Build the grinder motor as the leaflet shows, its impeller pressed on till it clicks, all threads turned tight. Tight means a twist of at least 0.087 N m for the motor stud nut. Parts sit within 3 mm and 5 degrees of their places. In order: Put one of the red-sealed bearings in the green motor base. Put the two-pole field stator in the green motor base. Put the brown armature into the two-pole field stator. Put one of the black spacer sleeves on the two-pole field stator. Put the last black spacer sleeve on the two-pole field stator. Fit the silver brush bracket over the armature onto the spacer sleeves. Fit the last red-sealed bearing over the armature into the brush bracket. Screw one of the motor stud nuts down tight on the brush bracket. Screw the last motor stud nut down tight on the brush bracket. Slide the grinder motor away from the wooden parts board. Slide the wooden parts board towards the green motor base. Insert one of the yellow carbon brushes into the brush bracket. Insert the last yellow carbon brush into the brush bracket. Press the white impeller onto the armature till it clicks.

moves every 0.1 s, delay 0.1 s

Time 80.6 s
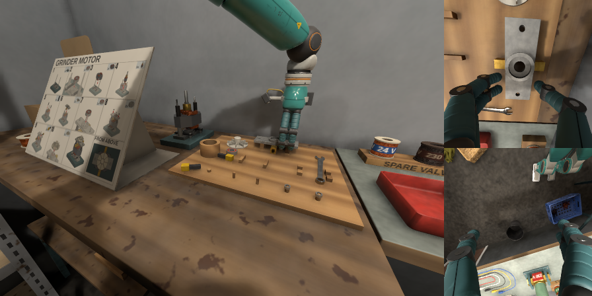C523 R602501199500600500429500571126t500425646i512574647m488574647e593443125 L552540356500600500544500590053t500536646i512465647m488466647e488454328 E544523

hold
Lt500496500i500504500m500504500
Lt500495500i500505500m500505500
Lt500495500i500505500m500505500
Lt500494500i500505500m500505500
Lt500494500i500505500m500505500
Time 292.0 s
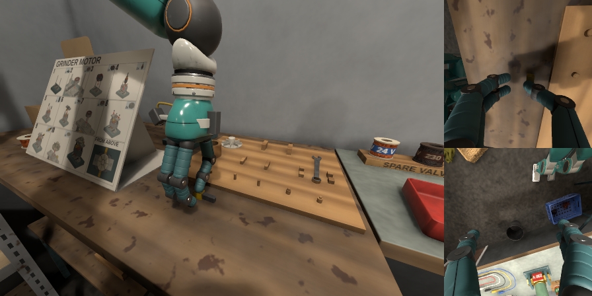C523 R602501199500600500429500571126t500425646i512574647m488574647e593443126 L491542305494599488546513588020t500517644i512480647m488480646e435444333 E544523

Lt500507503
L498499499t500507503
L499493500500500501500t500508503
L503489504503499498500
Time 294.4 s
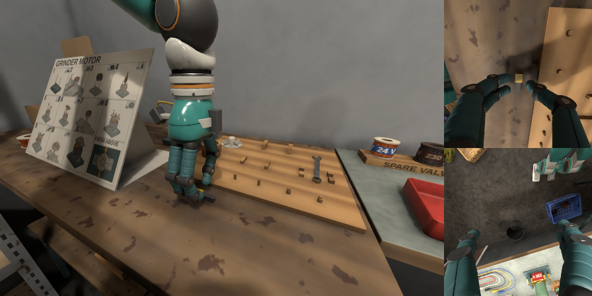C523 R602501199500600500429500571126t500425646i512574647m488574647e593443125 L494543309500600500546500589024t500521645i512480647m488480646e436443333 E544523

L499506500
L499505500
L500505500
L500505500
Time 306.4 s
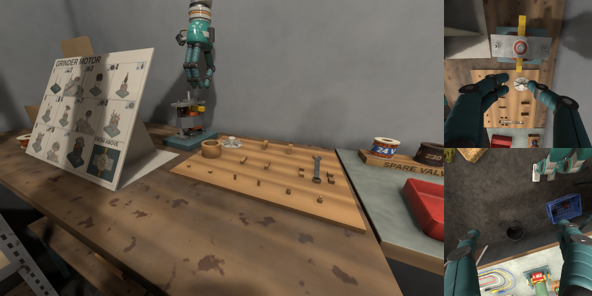C523 R602501199500600500429500571126t500425646i512574647m488574647e593443125 L495502377498600498551502586030t500524646i512477647m488477647e439439332 E544523

L540530485
L529537489501501499500
L519542493501501499500
L511540496
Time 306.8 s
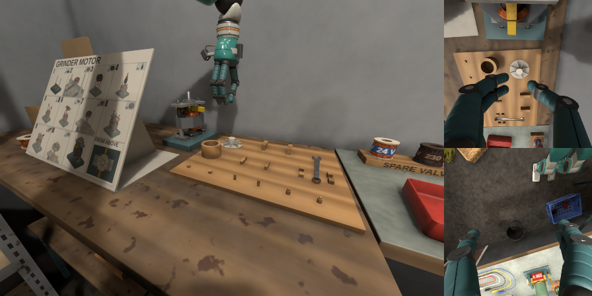C523 R602501199500600500429500571126t500425646i512574647m488574647e593443125 L511518371499600500554500584030t500524646i512477647m488477647e448443334 E544523

L505535498
L502528499
L501521500
L500512500
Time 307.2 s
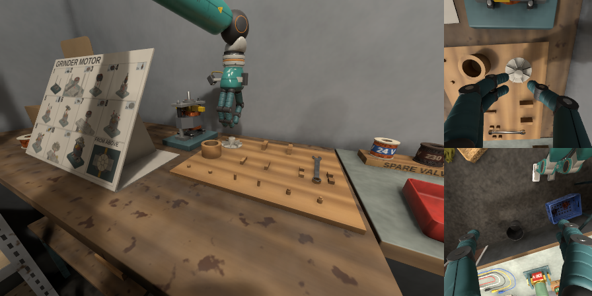C523 R602501199500600500429500571126t500425646i512574647m488574647e593443125 L513530370500600500554500584030t500524646i512477647m488477647e451448335 E544523

hold
hold
hold
hold
L500506501500501500500
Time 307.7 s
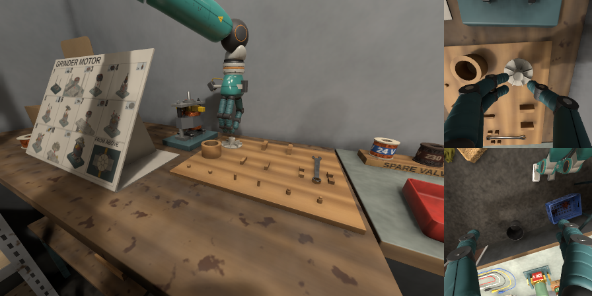C523 R602501199500600500429500571126t500425646i512574647m488574647e593443125 L513532370500600500554500584030t500524646i512477647m488477647e451449336 E544523

L500513501
L500516500
L501515500
L501513500
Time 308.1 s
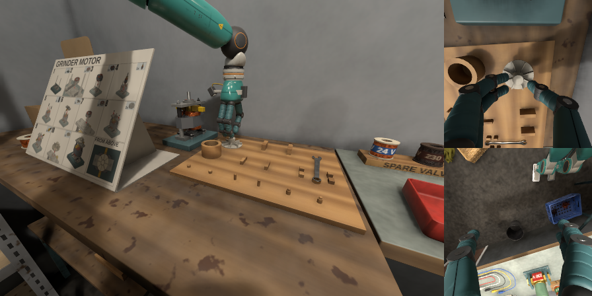C523 R602501199500600500429500571126t500425646i512574647m488574647e593443125 L513538371500600500555500584030t500524646i512477647m488477647e452452336 E544523

L500510500e504501500
hold
hold
hold
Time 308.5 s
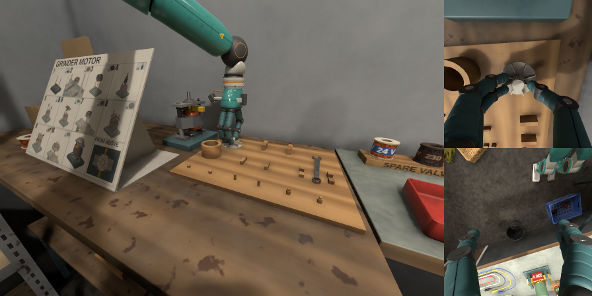C523 R602501199500600500429500571126t500425646i512574647m488574647e593443125 L513541371500600500555500584030t500524646i512477647m488477647e453452336 E544523

Lt500495500i500505500m500505500
hold
Lt500495500i500505500m500505500
Lt500495500i500505500m500505500
Lt500495500i500505500m500505500
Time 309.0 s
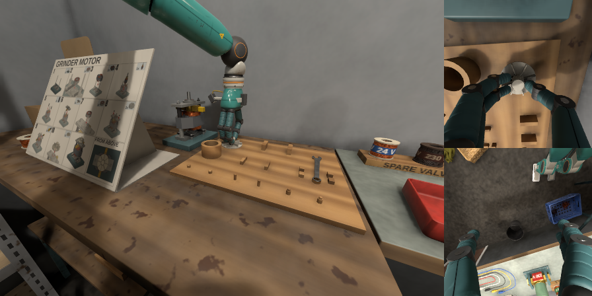C523 R602501199500600500429500571126t500425646i512574647m488574647e593443125 L513541371500600500555500584020t500519645i512482647m488482647e453452336 E544523

Lt500495500i500505500m500505500
Lt500500499i500501500m500505500
Lt500493497i500506498m500505498
Lt500479490i500516493m500515493
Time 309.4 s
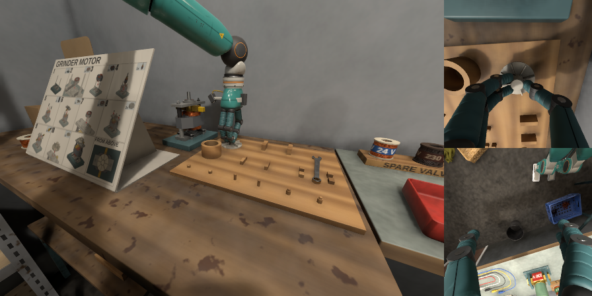C523 R602501199500600500429500571126t500425646i512574647m488574647e593443125 L513541371500600500555500584015t500517646i512484647m488486647e453452336 E544523

Lt500467482i500525488m500523488
Lt500465478i500528485m500527486
hold
Lt500467479i500527486m500527485
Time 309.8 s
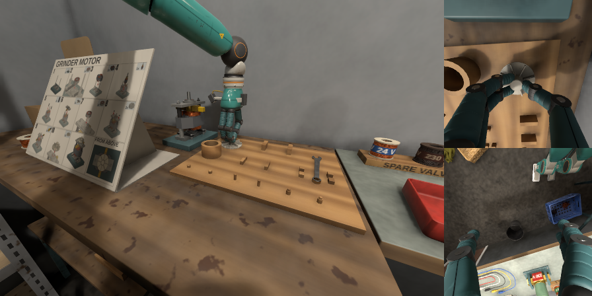C523 R602501199500600500429500571126t500425646i512574647m488574647e593443125 L513541371500600500555500584010t500513644i512487646m488487646e453452336 E544523

Lt500468480
Lm500528485
L500494500
L500482500
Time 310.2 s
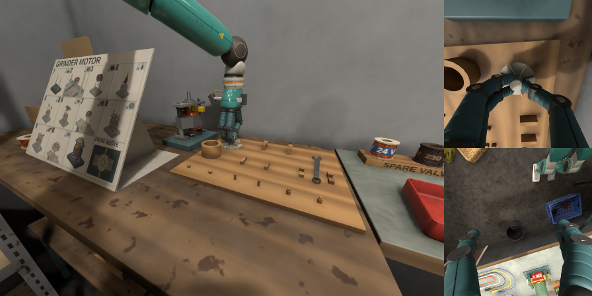C523 R602501199500600500429500571126t500425646i512574647m488574647e593443125 L513539371500600500555500584010t500513644i512487646m488487646e453451336 E544523

L500468500
L500458500
L499453500
L496450501499501500500
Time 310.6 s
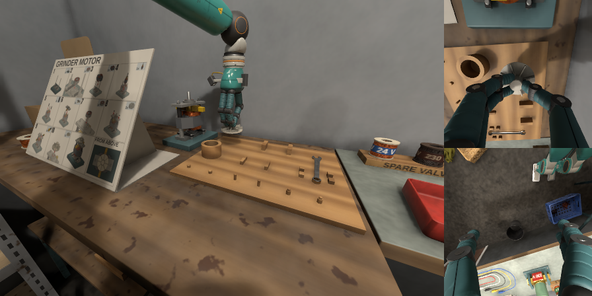C523 R602501199500600500429500571126t500425646i512574647m488574647e593443125 L513523371500600500555500584010t500513644i512487646m488487646e450445334 E544523

L491450504499502500500
L485451507500504501500
L476458511499507501500
L466469516499509501500
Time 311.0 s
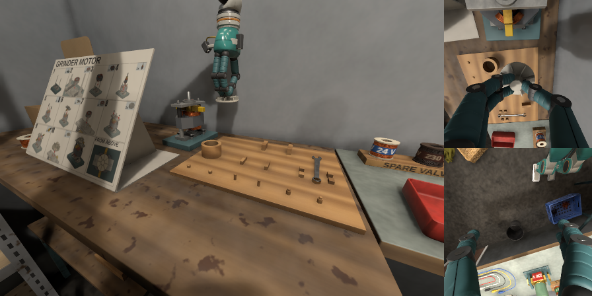C523 R602501199500600500429500571126t500425646i512574647m488574647e593443125 L506502374500600499560501580010t500513644i512487646m488487646e444438332 E544523

L460482519499511501500e481495496
L458492520499512501500
L461499519499511501500
L465501516499509501500
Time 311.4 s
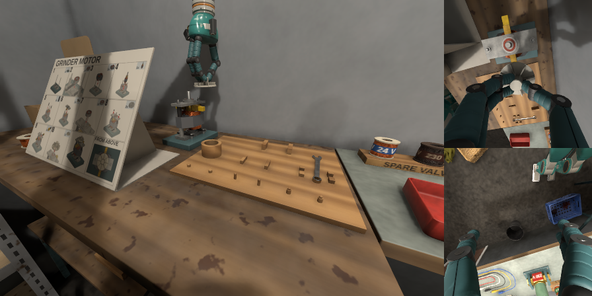C523 R602501199500600500429500571126t500425646i512574647m488574647e593443125 L488496382498600498573503569010t500513644i512487646m488487646e436438331 E544523

L472503513499507501500
L479505510500506501500
L487505506500504501500
L495503503
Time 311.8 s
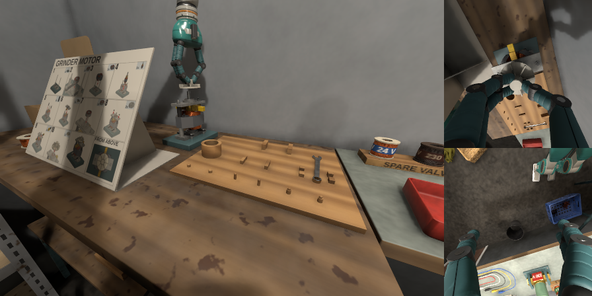C523 R602501199500600500429500571126t500425646i512574647m488574647e593443125 L478498387497600497578504562010t500513644i512487646m488487646e432440331 E544523

hold
hold
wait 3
L500501500
L499502500
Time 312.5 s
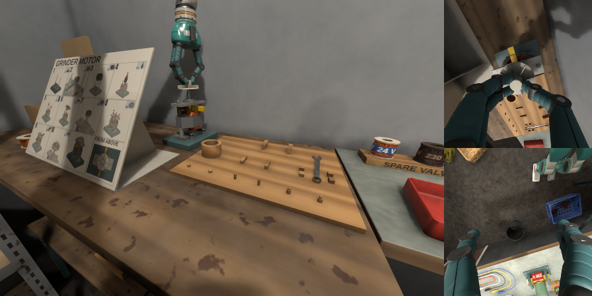C523 R602501199500600500429500571126t500425646i512574647m488574647e593443125 L478499387497600497579504562010t500513644i512487646m488487646e432440331 E544523

L499504500
L500506500
L500506500
L500505500
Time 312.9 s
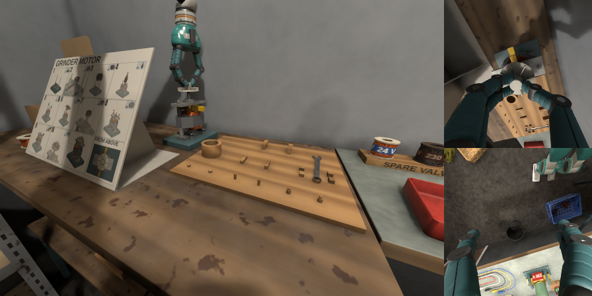C523 R602501199500600500429500571126t500425646i512574647m488574647e593443125 L478501387497600497578504562010t500513644i512487646m488487646e432440331 E544523

L500505500
L500506500
L500506500
L500506500
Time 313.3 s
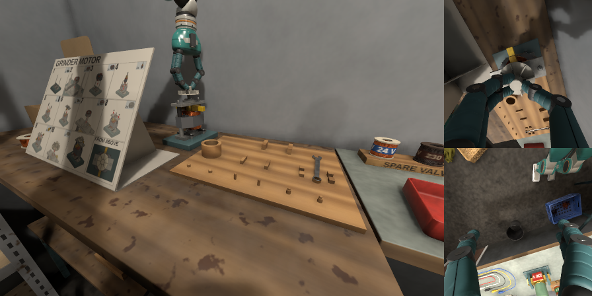C523 R602501199500600500429500571126t500425646i512574647m488574647e593443125 L478503387497600497578504562010t500513644i512487646m488487646e432441331 E544523

L500505500
L500503500
hold
Lt500469481m500529484
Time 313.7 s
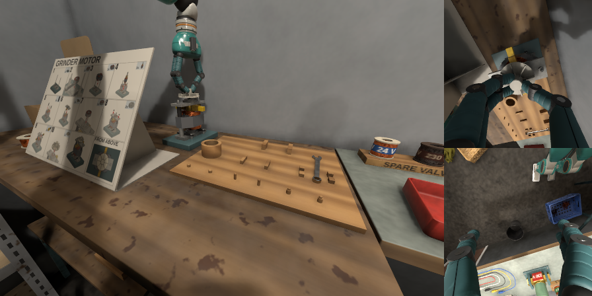C523 R602501199500600500429500571126t500425646i512574647m488574647e593443125 L478505387497600497578504562010t500513644i512487646m488487646e432442331 E544523

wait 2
L500502500
L500504500
L500505500
L500507500
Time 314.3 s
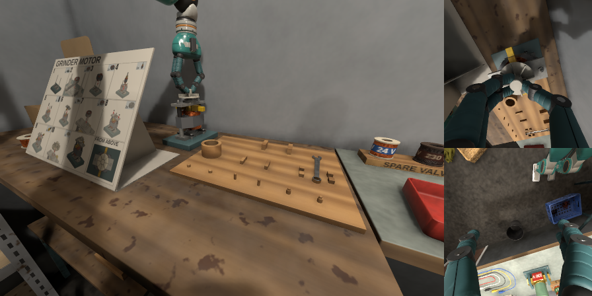C523 R602501199500600500429500571126t500425646i512574647m488574647e593443126 L478506387497600497578504562009t500513644i512487646m488487646e432442332 E544523

L500508500
L499509500499500500500
L499510500
L500511500
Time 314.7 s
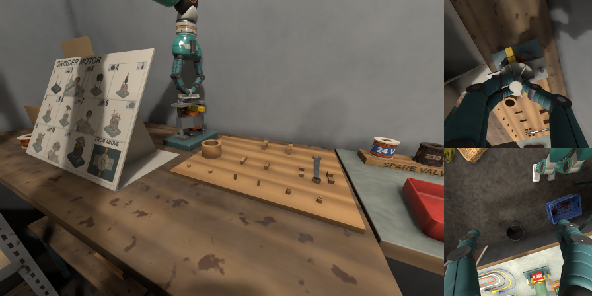C523 R602501199500600500429500571126t500425646i512574647m488574647e593443126 L478506387497600497578504562008t500513644i512487645m488487646e432442332 E544523

Lt500468480m500526487
hold
hold
L500506499
L500503499
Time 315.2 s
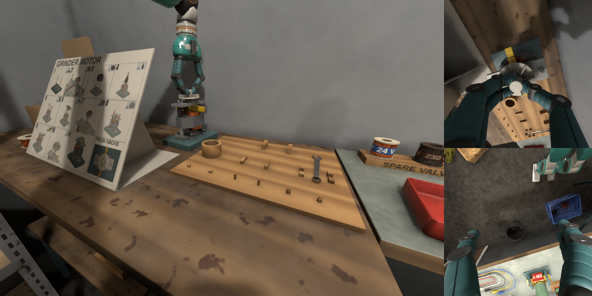C523 R602501199500600500429500571126t500425646i512574647m488574647e594443126 L478506387497600497578504562008t500513644i512487645m488487646e432442332 E544523

L500500499
L500498499
L500497499
hold
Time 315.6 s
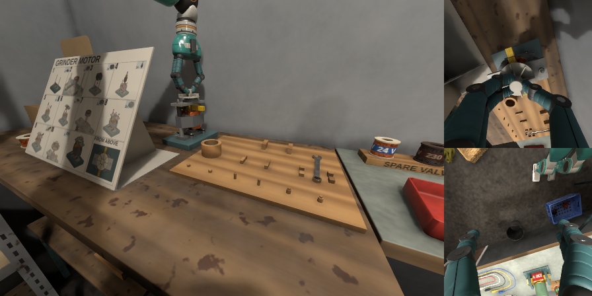C523 R602500199500600500429500571126t500425646i512574647m488574647e593443125 L478506387497600496578505562009t500513644i512488645m488487646e432442331 E544523

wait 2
L500498499t500474486i500520491m500520491
L500499499t500491496i500507497m500507497
Lt500501500i500499500m500499500
Lt500502500i500498500m500498500
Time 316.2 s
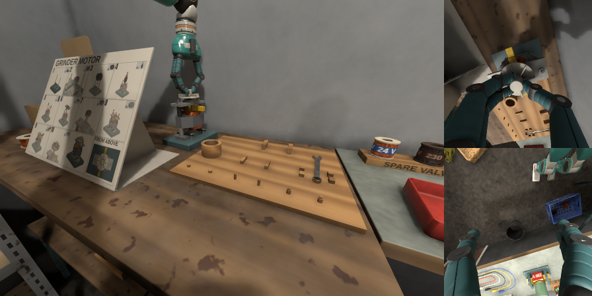C523 R602501199500600500429500571126t500425646i512574647m488574647e593443125 L478506387497600497578504562012t500515645i512487646m488486646e431442331 E544523

Lt500502500i500497500m500497500
L501499500t500499499i500501500m500500499
L501492500t500504499i500495500m500495500
L500484499t500515500i500484500m500484500
L500476499t500525500i500473499m500474500
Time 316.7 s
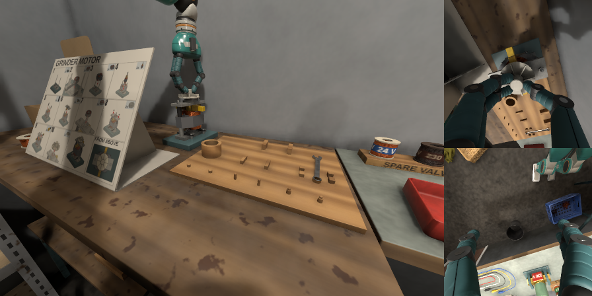C523 R602501199500600500429500571126t500425646i512574647m488574647e593443125 L478502387497600497578504562024t500521644i512480646m488480646e432441331 E544523

L499470500t500526501i500472500m500474500
L498467499t500517500i500483500m500483500e503488496
L496468496t500508500e500487495
L493469493
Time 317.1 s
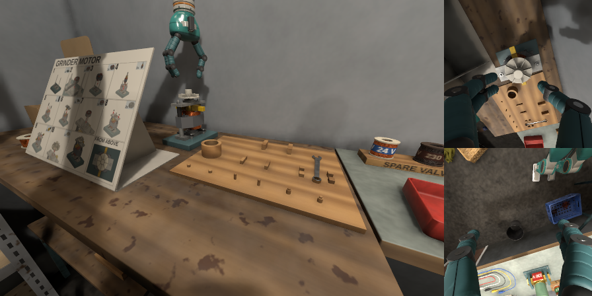C523 R602501199500600500429500571126t500425646i512574647m488574647e593443125 L477488386497600497578504562073t500546645i512455646m488455646e432436330 E544523

L490471490
L490474489
L490479490
L491484491
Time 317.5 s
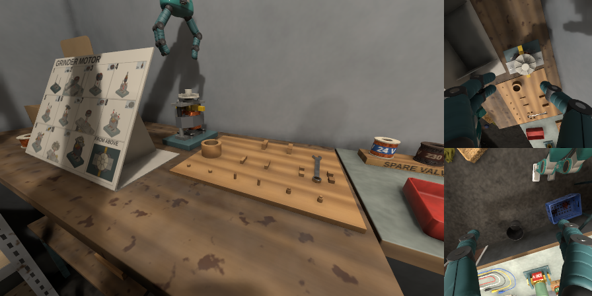C523 R602501199500600500429500571126t500425646i512574647m488574647e593443125 L473477382497600497578504562074t500546645i512455646m488455646e428434327 E544523

L493488493
L496494496
hold
hold
